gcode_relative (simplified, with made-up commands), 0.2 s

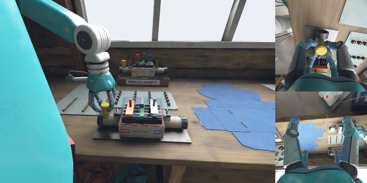R 418 29 472, 0 0 -100, 0 100 0, 126, tips 0 -73 123, 72 0 123, 0 72 123, -72 0 123. L 237 399 88, 0 1 -100, -23 97 0, 27, tips 0 20 124, 21 0 123, 0 -20 124, -20 0 124. Base. Head 53 28. Camera 132 73 319, 54 70 -47, 79 -61 0

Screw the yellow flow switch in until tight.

T2 G91 G1 X-0.1 Y0.3 Z-0.3 A0.1 B0.2 C-21.9 S11.8
T2 M100 (thumb) 0.0 -4.4 -1.4
T2 M100 (index) -2.4 0.0 -1.7
T2 M100 (middle) 0.0 3.7 -1.9
T2 M100 (ring) 5.6 0.0 -2.4
